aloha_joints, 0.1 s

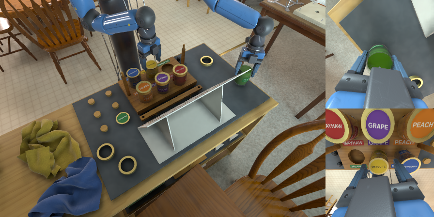R joints -30 1 111 0 -112 20, 385 -38 140, 0 0 -100, 17 -98 0, 78. L joints 17 37 45 11 -77 -64, 647 346 77, 14 -15 -98, -71 -71 0, 69. Torso joints 777. Base. Camera 974 -313 723, -48 26 -84, 53 85 -4
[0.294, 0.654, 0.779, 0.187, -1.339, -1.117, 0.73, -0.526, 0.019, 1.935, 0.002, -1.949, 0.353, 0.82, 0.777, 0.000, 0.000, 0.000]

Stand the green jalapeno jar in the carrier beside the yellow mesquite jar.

[0.288, 0.594, 0.927, 0.183, -1.423, -1.095, 0.63, -0.435, 0.057, 1.916, -0.001, -1.936, 0.252, 0.82, 0.777, 0.000, 0.000, 0.000]
